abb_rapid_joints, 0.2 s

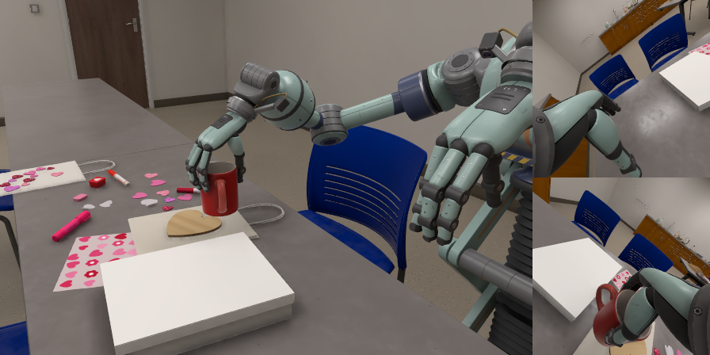R joints 45 51 -22 101 51 -86 19, 600 -369 148, 2 0 -100, 100 6 2, 66, tips 15 3 125, 22 81 126, 4 87 126, -13 85 122. L joints 110 41 -88 112 -106 86 -108, 544 127 276, 0 0 -100, -100 0 0, 96, tips 15 12 123, 21 -106 124, 4 -106 125, -13 -107 122. Torso joints 279. Camera 930 378 480, -47 -80 -37, -86 51 -1
T_ROB_R: MoveAbsJ [45.5,50.5,-21.8,101.0,50.9,-86.1,19.4], vmax, fine, tool0;
T_ROB_R: g_MoveTo 66.1;
T_ROB_R: Set_thumb [15.4,2.9,124.6];
T_ROB_R: Set_index [22.0,81.1,125.7];
T_ROB_R: Set_middle [3.9,86.8,125.5];
T_ROB_R: Set_ring [-12.6,85.4,122.0];
T_ROB_L: MoveAbsJ [109.7,40.8,-88.2,112.1,-106.4,86.1,-108.3], vmax, fine, tool0;
T_ROB_L: g_MoveTo 96.0;
T_ROB_L: Set_thumb [15.0,12.0,123.1];
T_ROB_L: Set_index [21.1,-105.6,124.2];
T_ROB_L: Set_middle [4.0,-106.2,125.3];
T_ROB_L: Set_ring [-12.6,-106.9,121.5];
Set_torso [278.6];

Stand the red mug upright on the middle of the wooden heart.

T_ROB_R: MoveAbsJ [46.3,51.3,-21.1,92.6,50.9,-82.6,14.7], vmax, fine, tool0;
T_ROB_R: g_MoveTo 51.3;
T_ROB_R: Set_thumb [14.2,26.0,123.6];
T_ROB_R: Set_index [21.1,70.2,124.6];
T_ROB_R: Set_middle [4.2,76.9,124.4];
T_ROB_R: Set_ring [-11.7,80.3,121.8];
